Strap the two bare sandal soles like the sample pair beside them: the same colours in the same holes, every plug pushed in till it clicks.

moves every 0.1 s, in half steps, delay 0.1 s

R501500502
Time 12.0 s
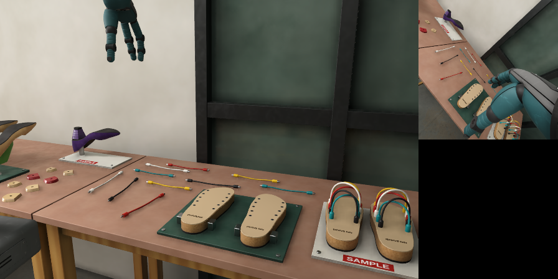C515 R459500410500600500524500597081t513490603i518589604m503590605e384482395

Rm500499500
Ri498500500m500484499
Ri496500500m500463488
Ri496500500m501453468
Ri497500500m502464463
Rm501483472
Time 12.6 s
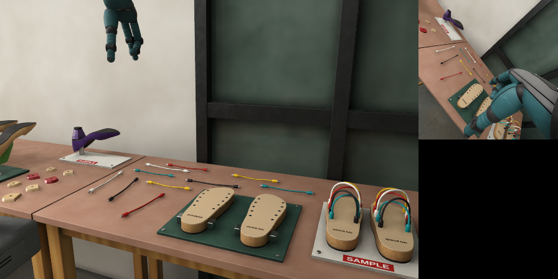C515 R459500410500600500524500597065t513490603i514589604m504546585e384482395

hold
Rm500498494
Rm500500496
R500504503
R500516503e500518500
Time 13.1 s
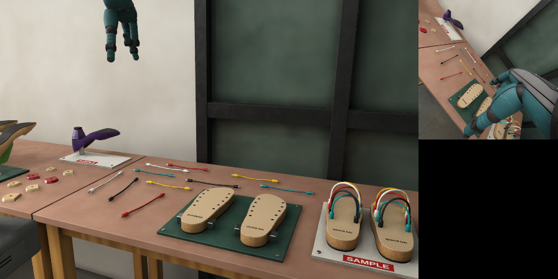C515 R459500410500600500524500597061t513489603i513589604m505536563e384482395

R500534503e500536500
R501552502e500550500
R501564502e496552501
R501562502e496552501
R500556503e497552500
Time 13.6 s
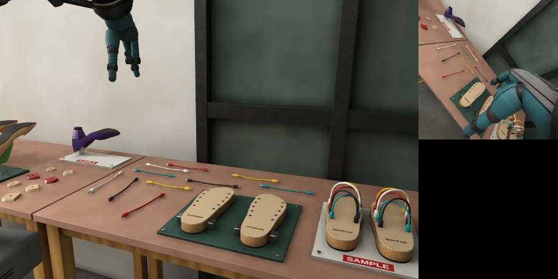C515 R459511410500600500524500597061t513489603i513589604m505537563e384491395

R500550503e500552500
R501548502e502552499
R501540502e504552499
R500526500e506540501
Re504522499
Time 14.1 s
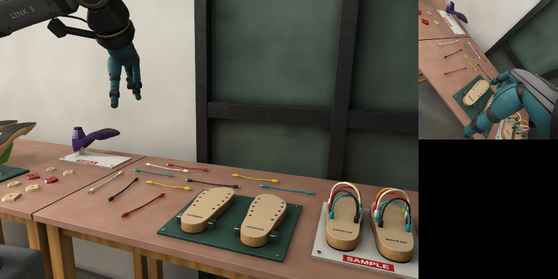C515 R459520410500600500524500597061t513489603i513589604m505537563e384501395

hold
hold
hold
hold
B500499500
B501493498
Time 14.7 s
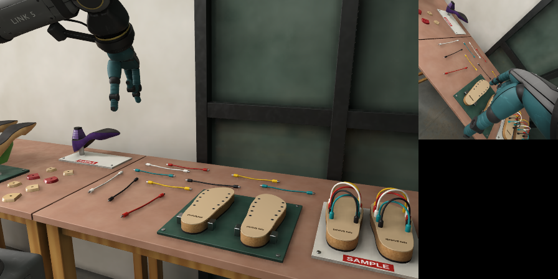C515 R459521410500600500524500597061t513489603i513589604m505537563e384503395

B503482495
B505471492
B506460490
B507451488
B508444486
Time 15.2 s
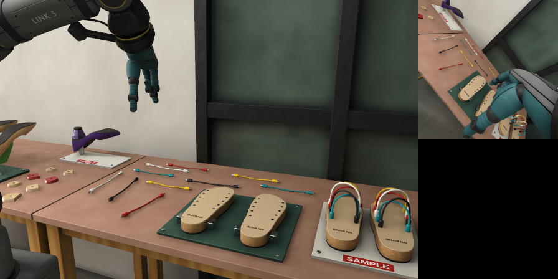C515 R473521406500600500526500597061t513489603i513589604m505537563e401503393

B509438484
B510434483
B510432482
B510433482
R501500502 B509435483
